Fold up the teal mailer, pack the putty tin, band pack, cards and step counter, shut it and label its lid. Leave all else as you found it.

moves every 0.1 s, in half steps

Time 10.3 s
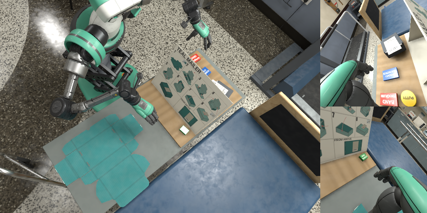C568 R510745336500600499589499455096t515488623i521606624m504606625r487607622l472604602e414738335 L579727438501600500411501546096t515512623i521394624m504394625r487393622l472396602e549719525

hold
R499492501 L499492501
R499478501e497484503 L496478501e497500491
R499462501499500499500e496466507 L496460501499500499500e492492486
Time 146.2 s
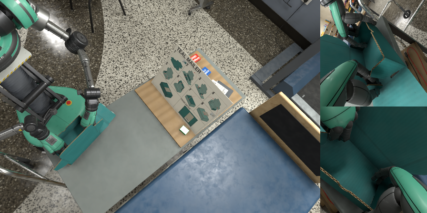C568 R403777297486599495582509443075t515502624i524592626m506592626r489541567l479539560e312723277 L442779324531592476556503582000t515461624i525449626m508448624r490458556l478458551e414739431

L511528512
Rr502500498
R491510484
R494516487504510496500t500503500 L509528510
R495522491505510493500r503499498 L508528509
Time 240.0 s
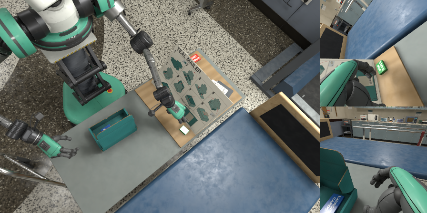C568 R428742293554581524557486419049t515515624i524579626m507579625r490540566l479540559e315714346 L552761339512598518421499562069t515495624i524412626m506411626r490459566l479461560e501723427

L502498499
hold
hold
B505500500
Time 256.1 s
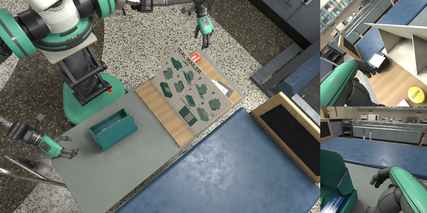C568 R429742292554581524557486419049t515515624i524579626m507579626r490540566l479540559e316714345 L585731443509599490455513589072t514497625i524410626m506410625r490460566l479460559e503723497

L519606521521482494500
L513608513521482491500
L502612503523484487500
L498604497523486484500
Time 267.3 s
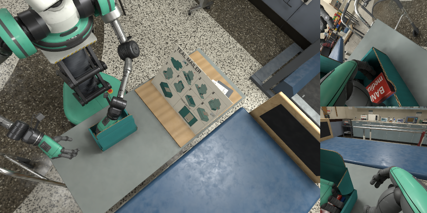C568 R428742292554581524557486419049t515515624i524579626m507579626r490540566l479540559e316714345 L461776319515597481579500561065t515494624i524412625m507416625r490461562l478460556e484737423

L498458501i500503500m499499500r500499503l500500502
L500438503i500502500r500500502
L498432504r500500502
L498446501l501500501
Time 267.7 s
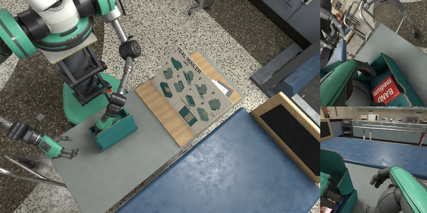C568 R428742292554581524557486419049t515515624i524579626m507579626r490540566l479540559e316714345 L461765319515597480579500561062t515492624i524415625m506415625r490460565l478460558e486734422

L498474501
hold
Ll500501501
hold
L498492524500498500500t500505500i500494500m500494500
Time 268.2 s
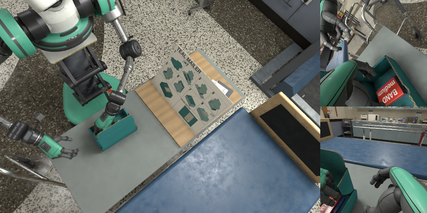C568 R429742292554581524557486419049t515515624i524579626m507579626r490540566l479540559e316714345 L461762320515597481579500561062t515492624i524415625m506415625r490460566l479461559e487734422

L496480566501496502500t500509500i500490500m500491500
L511470593502490503500
L543464594506480505500
L566464585509472508500
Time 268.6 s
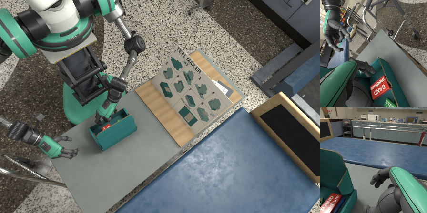C568 R428741293554581524557486419049t515515624i524579626m507579626r490540566l479540559e316714345 L464756336514598483574501567079t515500624i524406625m506406625r490460566l479461560e493738435

L577466577509468508500m500499500
L581464574509466508500
L582460573507466509500
L582454573506470511500
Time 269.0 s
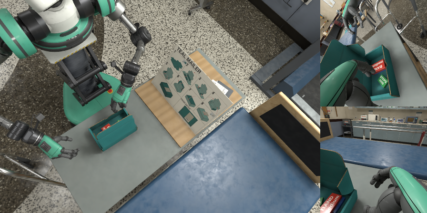C568 R428742292554581524557486419049t515515624i524579626m507579626r490540566l479540559e316714345 L481749352511599491556502583080t515501624i524405625m506406625r490460566l479461560e501737450

L581448568501474512500
L579440565496478511500
L576436562495480509500
L575434561493480511500
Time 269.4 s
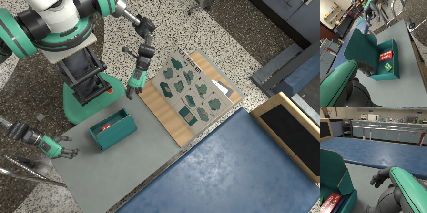C568 R429742292554581524557486419049t515515624i524579626m507579626r490540566l479540559e316714345 L497737367505599490541507591080t515501624i524405625m506406625r490460566l479461560e506733464

L575432561493482511500e513482549
L575432561492482509500
L575432561492482509500
L576434562492482509500
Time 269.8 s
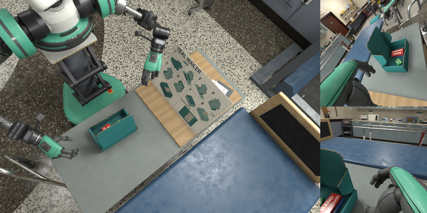C568 R429742292554581524557486419049t515515624i524579626m507579626r490540566l479540559e316714345 L513722379499599483527516595080t515501624i524405625m506406625r490460566l479461560e508729474

L578440564492482509500
L577446567492482506500
L577452569492484503500
L578456571493486501500e501488524
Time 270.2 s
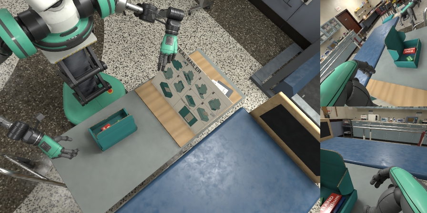C568 R429742292554581524557486419049t515515624i524579626m507579626r490540566l479540559e316714345 L529710394497597476514524596080t515501624i524405625m506406625r490460566l479461560e509725483

L579458573493486501500e502488519
L582462573496484501500
L582466573496484501500
L581478574497484500500
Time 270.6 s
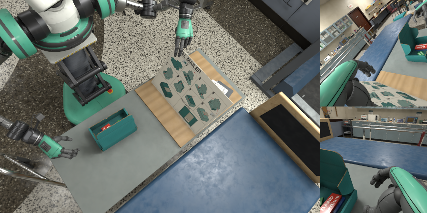C568 R429741292554581524557486419049t515515624i524579626m507579626r490540566l479540559e316714345 L547702409499596471503529596080t515501624i524405625m506405625r490460566l479461560e509722487

L582494576500484500500
L582512576504484499500
L581530574507484499500
L574548569510486500500
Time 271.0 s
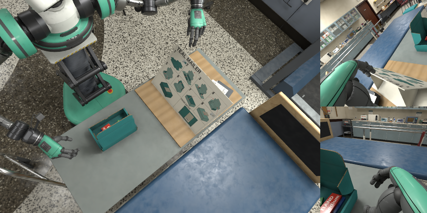C568 R428742292554581524557486419049t515515624i524579626m507579626r490540566l479540559e316714345 L564703425502596472492528596080t515501624i524405625m506405625r490460566l479461560e509719491

L564564559512488499500
L547584544515488496500
L530600525519492495500
L513610510519494495500
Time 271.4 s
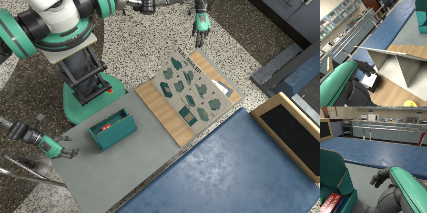C568 R429742293554581524557486419049t515515624i524579626m507579626r490540566l479540559e316714345 L575720436505598482484519597080t515501624i524405625m506405625r490460566l479461560e507722493

L504614502519494495500
L498616497519496492500
L491614492518498491500
L485614487516498488500
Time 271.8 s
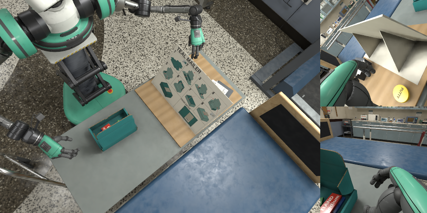C568 R429742292554581524557486419049t515515624i524579626m507579626r490540566l479540559e316714345 L575745436510599496482506598080t515501624i524405625m506405625r490460566l479461560e500730495

L481612485513498487500
L482586486510500490500
L489540493
hold
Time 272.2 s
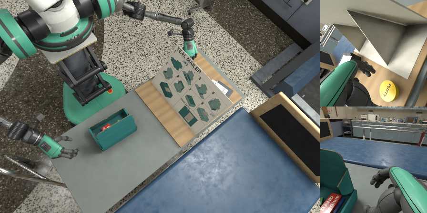C568 R429742292554581524557486419049t515515624i524579626m507579626r490540566l479540559e316714345 L572763433517599503481500598080t515501624i524405625m506405625r490460566l479461560e493737496

hold
L500522500
L503548500
L501560502
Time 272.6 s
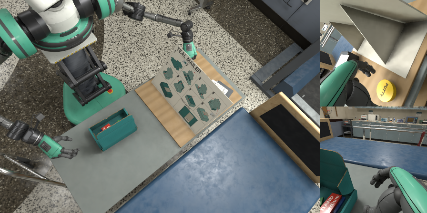C568 R428742292554581524557486419049t515515624i524579626m507579626r490540566l479540559e316714345 L572768433517599503481500598080t515501624i524405625m506405625r490460566l479461560e492738495

L500556500
L500542500
L500526500
L500512500
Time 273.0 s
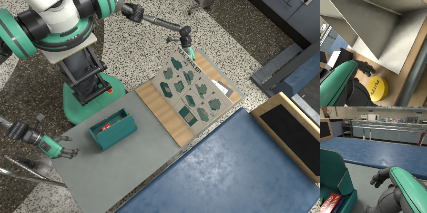C568 R429742292554581524557486419049t515515624i524579626m507579626r490540566l479540559e316714345 L573777433516599503481500598080t515501624i524405625m506405625r490460566l479461560e490740494

L498504501502500499500
hold
hold
Lt500497500i500503500m500503500
Lt500495500i500505500m500505500
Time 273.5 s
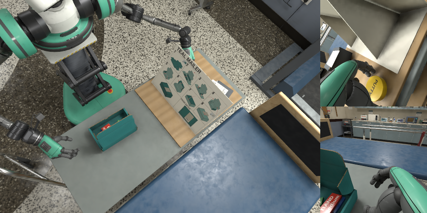C568 R429742292554581524557486419049t515515624i524579626m507579626r490540566l479540559e316714345 L572778433517598504481500598079t515500624i524406625m506406625r490460566l479461560e489740494

Lt500495500m500505500
Lt500495500i500505500m500505500
Lt500495500i500505500m500505500
Lt500495500i500505500m500505500
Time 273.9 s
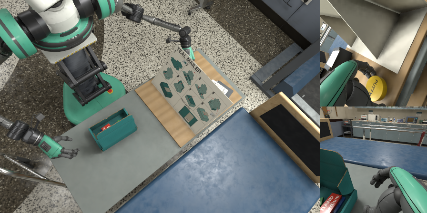C568 R429742292554581524557486419049t515515624i524579626m507579626r490540566l479540559e316714345 L572778433517598504481500598066t515494624i524413625m506413625r490460566l479461560e489740494

Lt500496500i500505500m500505500
Lt500496500i500505500m500505500
Lt500496500i500505500m500505500
Lt500496500i500505500m500505500
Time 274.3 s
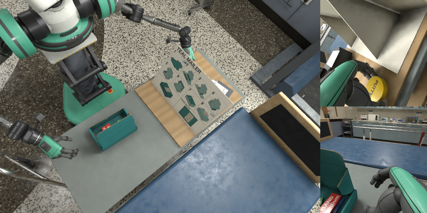C568 R429742292554581524557486419049t515515624i524579626m507579626r490540566l479540559e316714345 L572778433517598504481500598055t515489624i524419625m506418625r490460566l479461560e489740494

Lt500496500i500505500m500505500
Lt500501500i500505500m500499500
Lt500496500i500501500m500501500
Lt500491499i499502499m500503499r500499498l500499498
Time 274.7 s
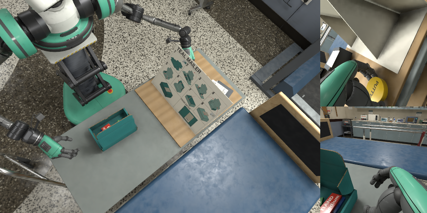C568 R429742292554581524557486419049t515515624i524579626m507579626r490540566l479540559e316714345 L572778433517598504481500598054t515489624i524422626m506420626r490460566l479461560e489740494

Lt501487499i499503499m500505499r500500497l501500497
Lt501489499l501499497
Li500506500m500506499r500500497l501499497
Lt500490499r500500497
Lr500500497l500500498
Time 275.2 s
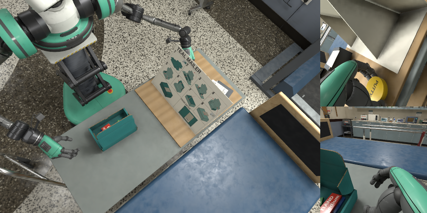C568 R429742292554581524557486419049t515515624i524579626m507579626r490540566l479540559e316714345 L572778433517598504481500598052t515488624i524421625m506420625r490460562l479460555e489740494

Lr500500497l500500498
L500492500
L502478499r500499497l500499498
L506440498498500501500
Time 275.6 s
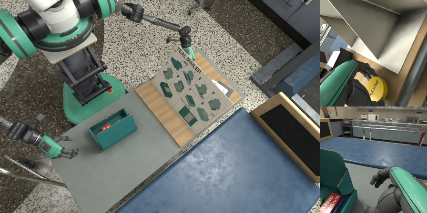C568 R429742292554581524557486419049t515515624i524579626m507579626r490540566l479540559e316714345 L573776433517598504481500598052t515488624i524422625m506420625r491460559l479460553e490740494

L512404499498502504500
L522386496498504507500r499499499l500499498
L531388494497506510500
L531388491495508509500
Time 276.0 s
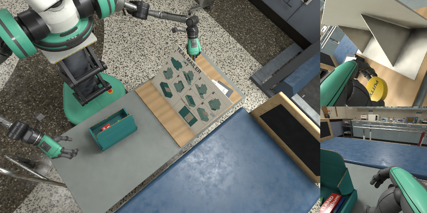C568 R428741292554581524557486419049t515515624i524579626m507579626r490540566l479540559e316714345 L576754432513599501484501599052t515488624i524422625m506420625r490458557l478458551e500731493

L524386489488508507500t501489499r500499499
L514384489484508505500
L507386487482508504500
L504386482482510504500
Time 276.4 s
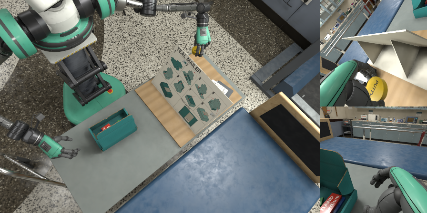C568 R429742292554581524557486419049t515515624i524579626m507579626r490540566l479540559e316714345 L580730430508599491490510599052t515488624i524422625m506420625r490458556l478458551e509721489

L496390475482514506500
L481396466482518506500
L466406453482524506500
L449424441485528507500
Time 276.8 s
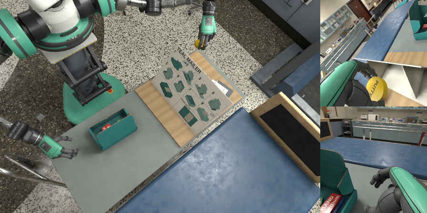C568 R429742292554581524557486419049t515515624i524579626m507579626r490540566l479540559e316714345 L576707422502597477503523597052t515488624i524422625m506420625r490458556l478458551e516712482

L436442434490532503500
L423466428494534499500e506496475
L417486426498534497500e501504482
L413508431501530494500
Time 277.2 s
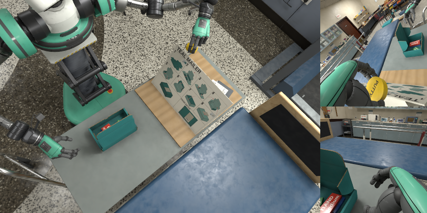C568 R429742292554581524557486419049t515515624i524579626m507579626r490540566l479540559e316714345 L560699407496596473526527593052t515488624i524422625m506420625r490458556l478458551e518711476

L411526435501528492500
L411542438504524489500
L412552442506522488500
L411556445506522488500
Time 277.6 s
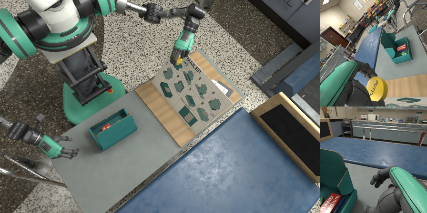C568 R429742292554581524557486419049t515515624i524579626m507579626r490540566l479540559e316714345 L541707393499597477545520587052t515488624i524422625m506420625r490458556l478458551e515718473

L413556446504522489500
L414556445505520491500
L417558446505516491500
L418562447505514494500
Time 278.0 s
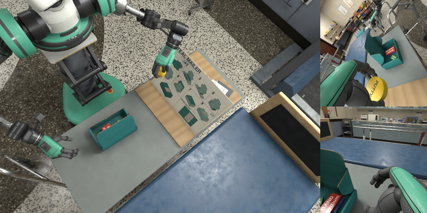C568 R429742292554581524557486419049t515515624i524579626m507579626r490540566l479540559e316714345 L523720382504598482558512580052t515488624i524422626m506420625r490458556l478458551e512725469

L419566449505512494500
L421566447504512492500
L421566447504512492500
L421566447504512495500
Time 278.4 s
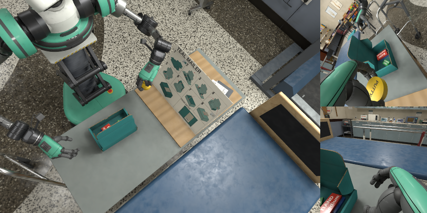C568 R429742292554581524557486419049t515515624i524579626m507579626r490540566l479540559e316714345 L506734370508599485566506575052t515488624i524422626m506420625r490458556l478458551e508731463

L421564447504512495500
L420560446504510495500
L419552441502508493500
L418542434
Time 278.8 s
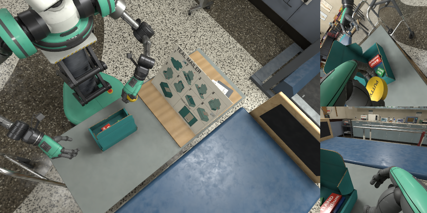C568 R429742292554581524557486419049t515515624i524579626m507579626r490540566l479540559e316714345 L489747358512599488572500570052t515488624i524422626m506420625r490458556l478458551e503736453

L417534430499502498500
L416530428
L417528426
L418528424498500501500
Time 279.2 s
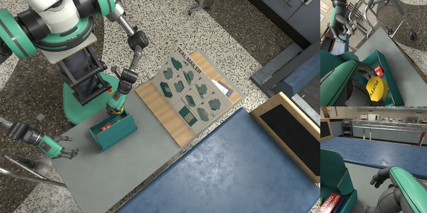C568 R429742292554581524557486419049t515515624i524579626m507579626r490540566l479540559e316714345 L472755343512598488572500569052t515488624i524422626m506420625r490458556l478458551e495738439

L424530422e463494433
L451530411e473476427
L480528406
L498518438
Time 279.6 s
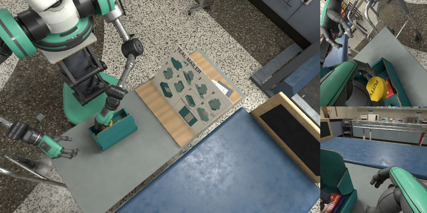C568 R428742292554581524557486419049t515515624i524579626m507579626r490540566l479540559e316714345 L460761324512599488573500569052t515488624i524422626m506420625r490458556l478458551e488735424

L501506479
hold
hold
hold
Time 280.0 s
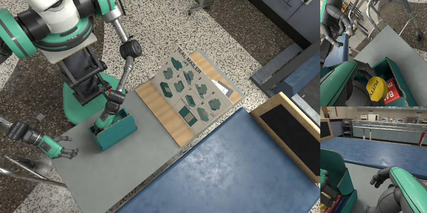C568 R429741293554581524557486419049t515515624i524579626m507579626r490540566l479540559e316714345 L460762321512598487572500569052t515488624i524422626m506420625r490458556l478458551e487734422

L506530498
L509556495
L506552498
L503530500
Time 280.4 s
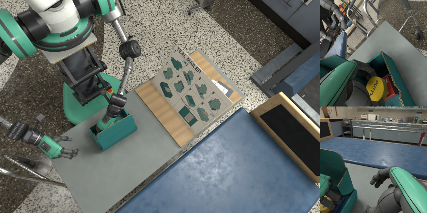C568 R429742292554581524557486419049t515515624i524579626m507579626r490540566l479540559e316714345 L461771321512599488572500569052t515488624i524422626m506420625r490458556l478458551e486736423

L500512500
hold
hold
hold
L501500502t500495500i499503500m500503500
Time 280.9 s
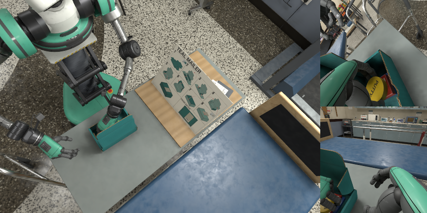C568 R428742292554581524557486419049t515515624i524579626m507579626r490540566l479540559e316714345 L461772321512598487572500569052t515488624i524422626m506420625r490458556l478458551e486736423

Lt500501500i500501500m500501500
Li500499500m500499500
Lt500501500i500498500m500498500
Lt500501500i500497500m500497500
Lt500503500i500497500m500497500
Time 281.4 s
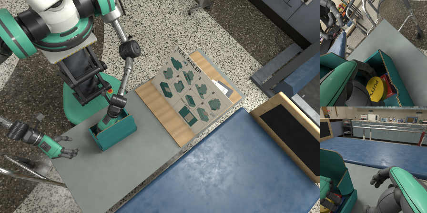C568 R429742292554581524557486419049t515515624i524579626m507579626r490540566l479540559e316714345 L462772321512598487572500569057t515490624i524419626m506418626r490458556l478458551e486736424

Lt500507500i500491500m500493500r500500503l500501503
Lt500505500r500501504
Li500495500r500503504l501502506
Lr500501505l500501503
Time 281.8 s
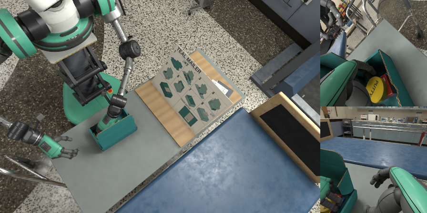C568 R428742292554581524557486419049t515515624i524579626m507579626r490540566l479540559e316714345 L462772321512598487572500569069t515495624i524411626m506412626r490460560l479460555e486736424

L498478501
L497440502r500500504l500500502
L497432502r500500502
L500462503r500500502
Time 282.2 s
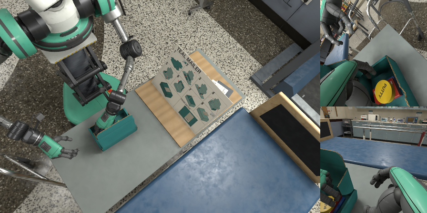C568 R428741292554581524557486419049t515515624i524579626m507579626r490540566l479540559e316714345 L461762321512598487572501569069t515496624i524411626m506411626r490460565l478460557e487734422

Ll500500502
L500500500r500500501
hold
Ll501501501
Rt500503501i500497500m500497500 L501496507t500497500i500501500m500503500
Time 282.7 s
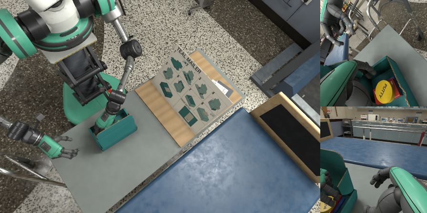C568 R428742292554581524557486419049t515515624i524579626m507579626r490540566l479540559e316714345 L461762321512598487572500569069t515496624i524411626m506411626r490460566l479461560e487734422

Rt500503500i500498499m500498499 L500486543499500498500t500494500i500507500m500505500
R504494505498500504500t501513498i499494499m500494498r500500498l500500499 L504478580496500498500i500510500
R520464525488502517500t500503500i500497500m500497500r500500501l500499500 L531482592488502497500t500495500i500504500m500505500
R536434543476504531500t501508499i500495500m500496500r500500499l500500499e527476463 L562490586482504496500t500495500i500504500m500505500
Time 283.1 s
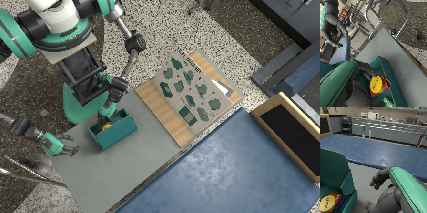C568 R431737295547586519558486420036t515523624i523574625m507574625r490540565l479539559e317711343 L465758336514597481573503568056t515489624i524419626m506417626r490460566l479461560e493738435

R542422548470506539500t500496501i500500501m500500501r500500501l500500501e556502454 L579498573483506498500m500505500
R542422548470508539500e583524448 L585502563484506499500t500497500m500502499
R544424547471506538500i500501500 L587510556488506504500t499500500m500501500
R551424546471506538500 L591514551491506507500t500496500i499503500m500503500
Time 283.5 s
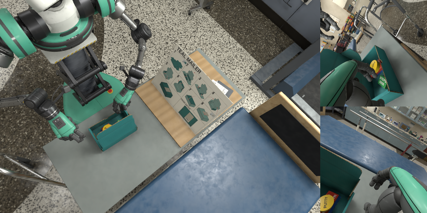C568 R439722305521598497557485419038t515520624i523573625m507573625r490540566l478539560e333714332 L483759349512594469576512564050t515486624i524421626m506421625r490460566l479461560e500739456

R568442541478504530500 L565508535495504506500t500499500i500501500m501500500
R583464532486502518500 L528504513
R593486521495500509500 L504502502i500499500m500499500
R595498515
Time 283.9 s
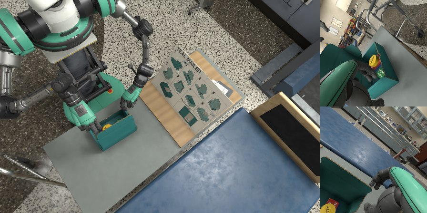C568 R457715311509599488558485420039t515520624i523573625m507574625r490540566l478539560e363715325 L490760352509594468576514563048t515485624i524422626m506421625r490460566l479461560e502738462

R597504513
R595504512499500498500
R565502508
R525502503
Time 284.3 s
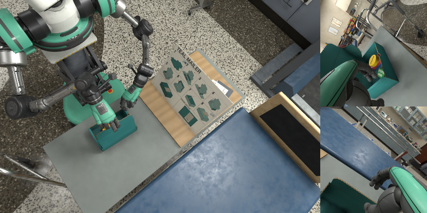C568 R473716313508599487558485420039t515520624i523573625m507574625r490540566l478539560e381714326 L490760353509594468576514563048t515485624i524422626m506421625r490460566l479461560e502738462

hold
hold
hold
hold
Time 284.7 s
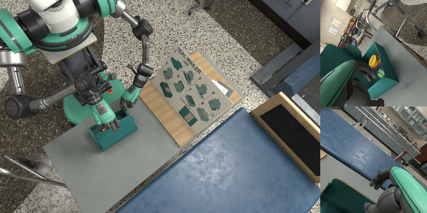C568 R473716312509599487558484420039t515520624i523573625m507574625r490540566l478539560e381715326 L489760352509594468576514563048t515485624i524422626m506421625r490460566l479461560e502738462

R501500502
R501498502
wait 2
R500500500
hold
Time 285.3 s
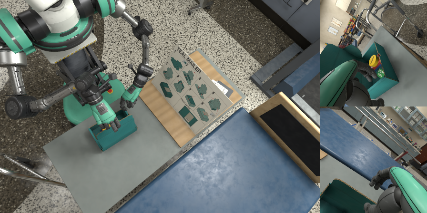C568 R473716313509599487558484420039t515520624i523573625m507574625r490540566l478539560e381714326 L489760352509594468576514563048t515485624i524422626m506421625r490460566l479461560e502738462

R500506500t500505500i500496500m500496500 L500502500
R498518501m500495500 L498510501
R500528503500502500500t500505500i500496500m500495500 L500518503
R500532503t500504500i500496500m500495500 L501520504500502500500
